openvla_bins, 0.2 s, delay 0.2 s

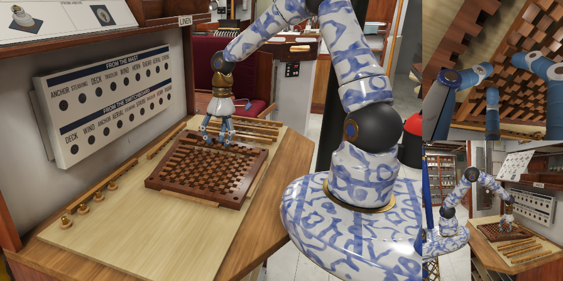R 29 -3 988, -3 93 36, -41 32 -86, 36, tips 0 -8 147, 30 17 146, -30 17 146. Base. Camera 487, -2 -90 -43

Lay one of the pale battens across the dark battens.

128 128 128 128 128 128 75 128 128 128 128 128 128 128 128 128 128 128 128
